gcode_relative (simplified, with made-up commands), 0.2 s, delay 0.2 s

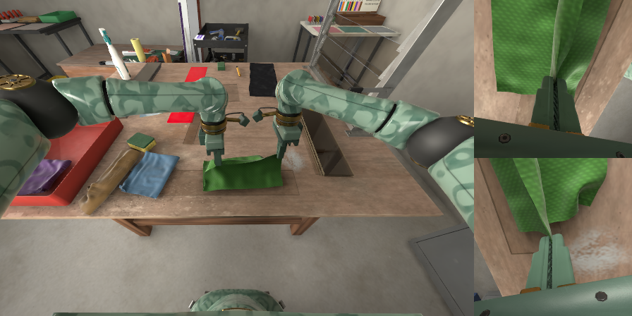R 540 -143 92, -15 -2 -99, 99 8 -15, 2. L 512 61 89, -13 0 -99, -99 -8 13, 2. Base. Head 0 50. Camera 182 0 497, 64 0 -77, 0 -100 0

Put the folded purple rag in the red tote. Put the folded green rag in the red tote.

T1 G91 G1 X12.1 Y1.6 Z-8.4 A-0.2 B2.0 C0.7 S0.0
T2 G91 G1 X8.4 Y1.5 Z-8.1 A-0.6 B1.8 C0.8 S0.0
